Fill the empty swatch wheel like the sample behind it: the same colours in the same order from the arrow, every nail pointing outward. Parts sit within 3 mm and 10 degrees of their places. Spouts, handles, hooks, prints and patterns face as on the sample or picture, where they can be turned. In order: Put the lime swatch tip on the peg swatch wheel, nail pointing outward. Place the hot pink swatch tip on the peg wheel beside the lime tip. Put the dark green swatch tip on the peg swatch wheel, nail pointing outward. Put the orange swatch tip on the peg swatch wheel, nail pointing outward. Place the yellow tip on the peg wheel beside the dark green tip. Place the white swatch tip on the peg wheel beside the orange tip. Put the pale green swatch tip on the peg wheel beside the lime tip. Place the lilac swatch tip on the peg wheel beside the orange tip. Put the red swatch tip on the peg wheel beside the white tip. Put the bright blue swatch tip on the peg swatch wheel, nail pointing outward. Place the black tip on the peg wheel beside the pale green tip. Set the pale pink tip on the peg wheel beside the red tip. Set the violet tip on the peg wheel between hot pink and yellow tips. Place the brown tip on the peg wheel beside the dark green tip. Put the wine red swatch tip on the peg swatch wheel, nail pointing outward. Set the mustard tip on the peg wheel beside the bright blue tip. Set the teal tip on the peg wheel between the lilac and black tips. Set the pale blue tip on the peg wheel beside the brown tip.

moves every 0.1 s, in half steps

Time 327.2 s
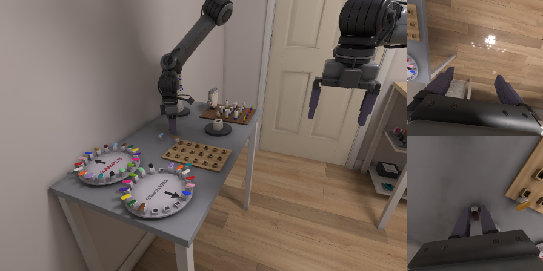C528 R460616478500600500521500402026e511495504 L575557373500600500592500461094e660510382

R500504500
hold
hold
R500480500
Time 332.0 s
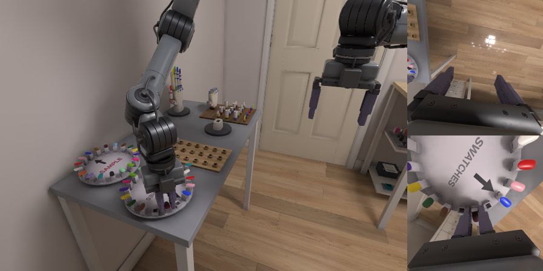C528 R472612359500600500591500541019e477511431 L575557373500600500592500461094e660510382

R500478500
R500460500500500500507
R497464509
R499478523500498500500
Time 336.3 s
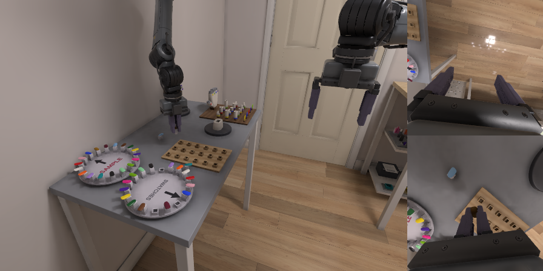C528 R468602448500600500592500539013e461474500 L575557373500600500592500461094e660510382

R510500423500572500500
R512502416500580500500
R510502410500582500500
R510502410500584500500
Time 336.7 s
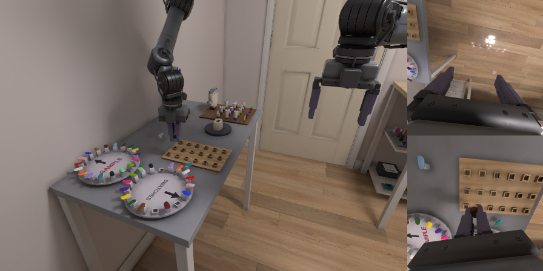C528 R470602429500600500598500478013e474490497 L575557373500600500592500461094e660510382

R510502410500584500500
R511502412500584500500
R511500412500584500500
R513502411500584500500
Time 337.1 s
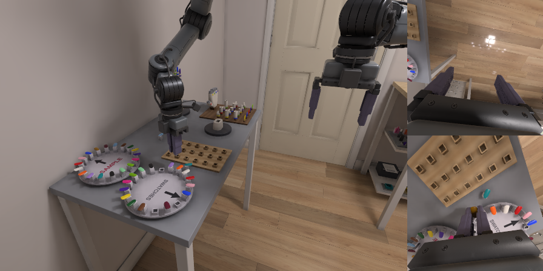C528 R472602409500600500564500423013e491506484 L575557373500600500592500461094e660510382

R512502410500584500500
R510502410501584502500
R509502413501584502500
R509502413498584501500
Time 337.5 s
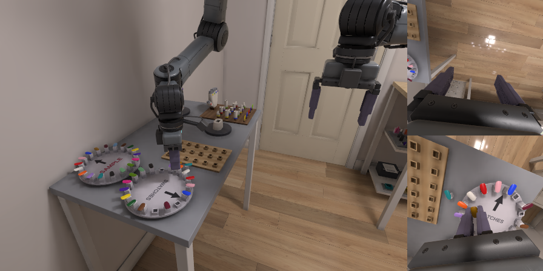C528 R475603389500600500503500400013e505516467 L575557373500600500592500461094e660510382

R511502412498582501500
R511502412501582502500
R510502416501578502500
R509502425501570502500
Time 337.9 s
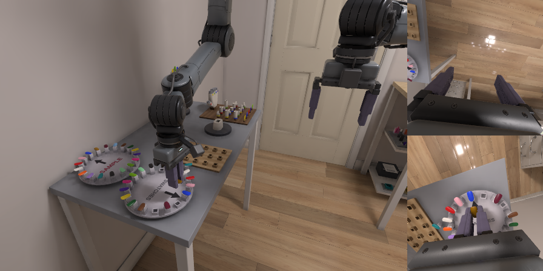C528 R477603370500600500444501417013e509519451 L575557373500600500592500461094e660510382

R506502447498550501500
R502500468498530501500
R502500487500514500500
hold
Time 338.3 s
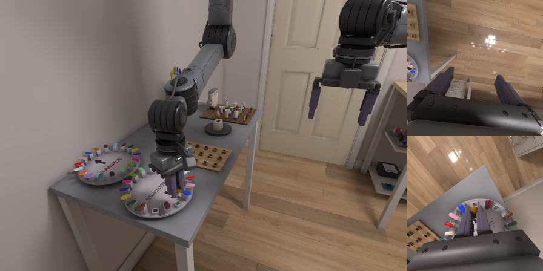C528 R478604364500600500428500430013e510519443 L575557373500600500592500461094e660510382

hold
hold
R500512500
R500524500e488500496
R500528500
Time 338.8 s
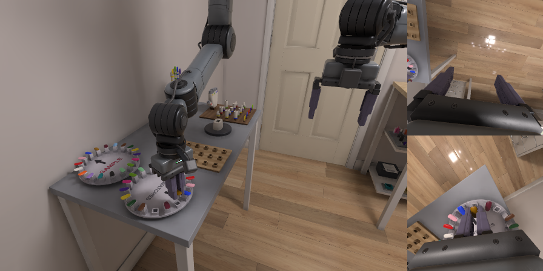C528 R478606364500600500429500430013e508519443 L575557373500600500592500461094e660510382

R499526503
R503522501
R502518499
R499514498
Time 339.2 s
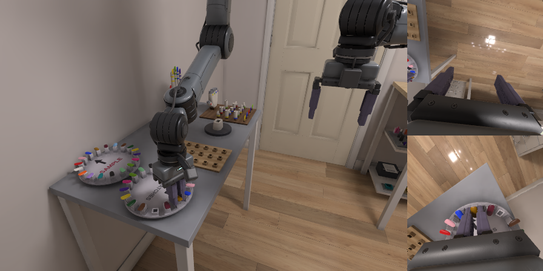C528 R478611364500600500429500430013e507519441 L575557373500600500592500461094e660510382

R500514500
R500510500
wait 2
R500502500500500500510
R500500500500500500506
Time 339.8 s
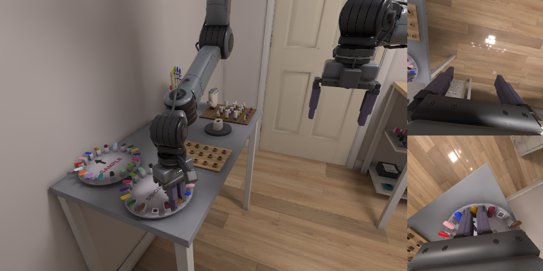C528 R478612364500600500429500430013e507519440 L575557373500600500592500461094e660510382

hold
hold
hold
hold
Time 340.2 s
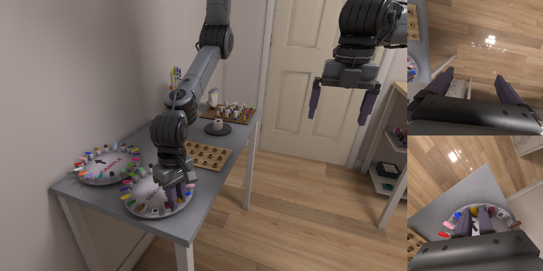C528 R478612364500600500429500430019e507519440 L575557373500600500592500461094e660510382

hold
hold
R498478501
R499460503500500500503
R501464510500494500500
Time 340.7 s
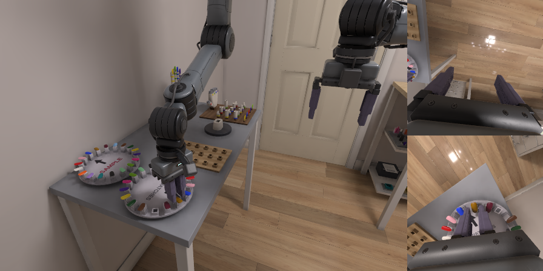C528 R478607364500600500429500429019e508519442 L575557373500600500592500461094e660510382

R504476524500484500500
R506490555500464500500
R508500586500444500500
R511506614500428500500e496484602
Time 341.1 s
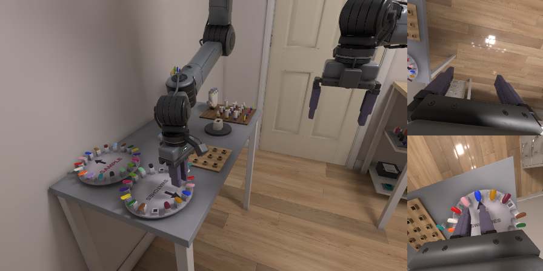C528 R480605379500600500456500410022e510518455 L575557373500600500592500461094e660510382

R511506627500420500500e485476613
R510506625500420500500
R510508613500428500500
R508506580500448500500
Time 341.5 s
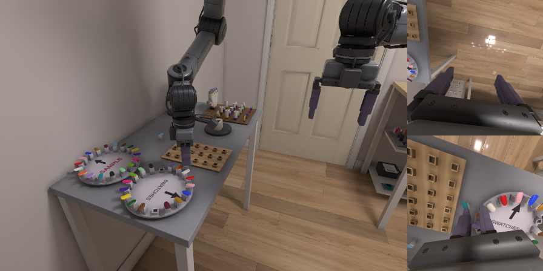C528 R482606405499600500513500401022e505511479 L575557373500600500592500461094e660510382

R506504549501468497500
R503502520501486497500
R502502506500498500500
hold
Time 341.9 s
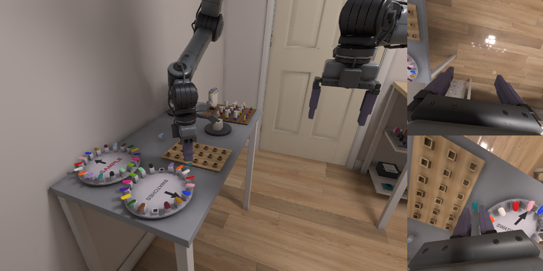C528 R483607410500600500523500403022e502509484 L575557373500600500592500461094e660510382

R500500500500500500500
R497502499500502500500
R499520498500508500500
R500536500500514500500
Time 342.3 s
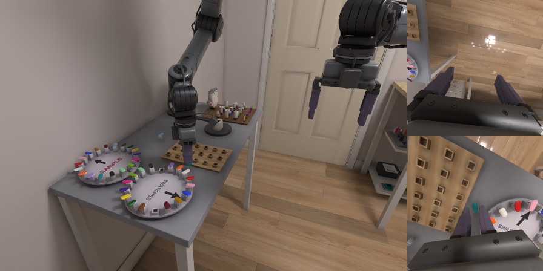C528 R482610409500600500519500402022e502509483 L575557373500600500592500461094e660510382

R502538499500512500500
R500534500500506500478
R500524500
R500512500
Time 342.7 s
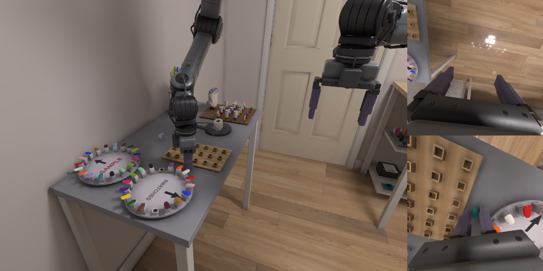C528 R482616410500600500514500401022e501510480 L575557373500600500592500461094e660510382

R500504500
hold
hold
hold
hold
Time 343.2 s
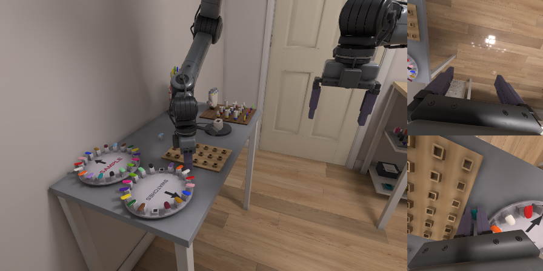C528 R482617410500600500514500401013e501510480 L575557373500600500592500461094e660510382

R500480500
R500456500
R496444501500496500500e508490518
R493444498500486500500
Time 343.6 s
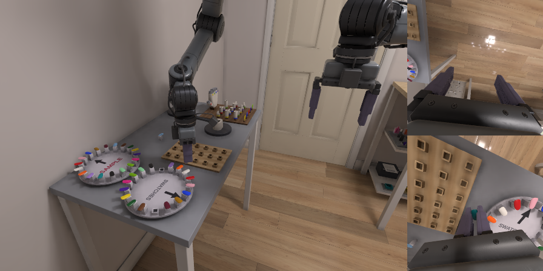C528 R482607409500600500517500401013e503509483 L575557373500600500592500461094e660510382

R482456496500468500500
R475474494500450500500
R465488491502436499500
R461498490502428499500
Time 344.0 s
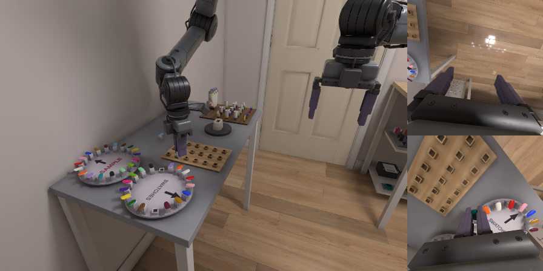C528 R476602408500600500556500417013e496508483 L575557373500600500592500461094e660510382

R461504490500424500500
R461504492500424500500
R461504490500424500500
R461504490500426500500
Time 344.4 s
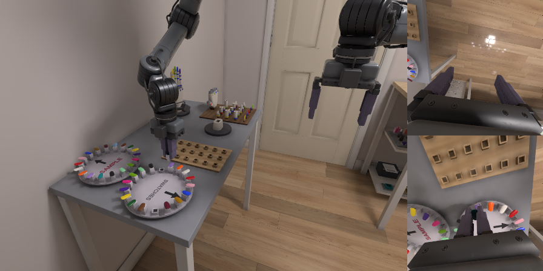C528 R467603406499600500593500462013e480505478 L575557373500600500592500461094e660510382

R463504491500430500500
R468504492499436498500
R477504495500452500500
R484502497500472500500
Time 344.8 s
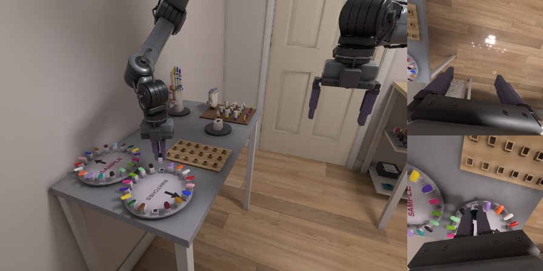C528 R461604404500600500600500504013e468501474 L575557373500600500592500461094e660510382

R495502497500488500500
R497500499500496500500
hold
hold
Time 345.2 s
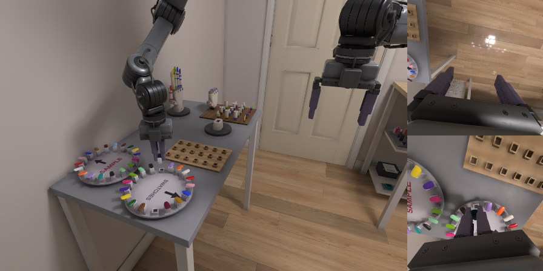C528 R460604404500600500600500508013e467500473 L575557373500600500592500461094e660510382

R502512499
R502524499
R503526501
R498524501
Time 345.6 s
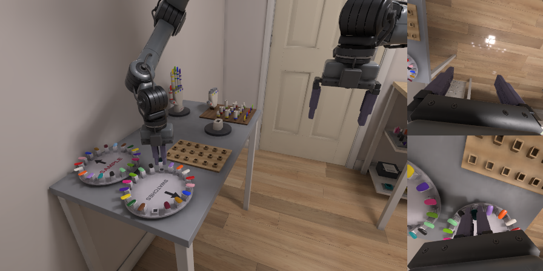C528 R460608404500600500600500508013e468501472 L575557373500600500592500461094e660510382

R498522501
R502520499
R502516499
R498514501
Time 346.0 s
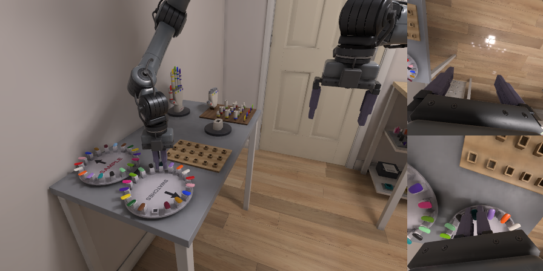C528 R460612404500600500600500508013e469502470 L575557373500600500592500461094e660510382

hold
R498506501
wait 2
R498504501500502500510
R498500501500502500506
hold
